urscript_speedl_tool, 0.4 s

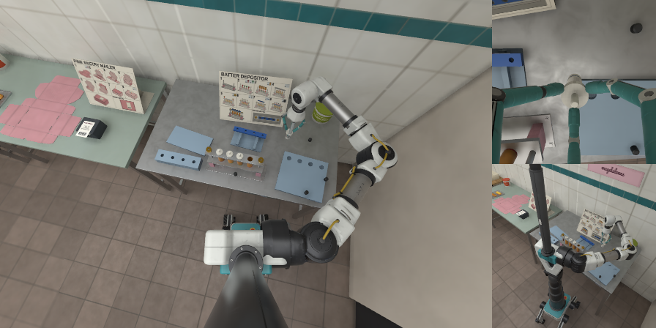R 231 906 539, 1 100 1, 68 0 -73, 30, tips 0 -21 198, 20 12 199, -18 11 198. Base. Head 0 69. Camera 1097, 0 93 36, 100 1 0

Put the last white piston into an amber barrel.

speedl(in_tool([-0.227, -0.044, -0.072, 0.00, 0.00, 0.00]), a=5)
rq_move(233)
set_thumb([0.000, 0.000, 0.000])
set_index([0.000, 0.000, 0.000])
set_middle([0.000, 0.000, 0.000])
set_base([0.000, 0.000, 0.000])
set_head([0.00, 0.00])
